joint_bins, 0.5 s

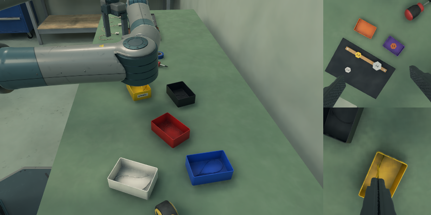R joints 91 46 -85 101 92 -96 153, 617 -274 96, 0 0 -100, -99 14 0, 1. L joints 98 7 -87 68 -85 96 -119, 691 -16 151, 0 0 -100, 0 -100 0, 128. Torso joints 618. Camera 67 -934 587, 56 55 -62, 70 -71 1

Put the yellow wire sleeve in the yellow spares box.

114 128 117 137 115 148 144 1 128 128 128 128 128 128 128 255 127
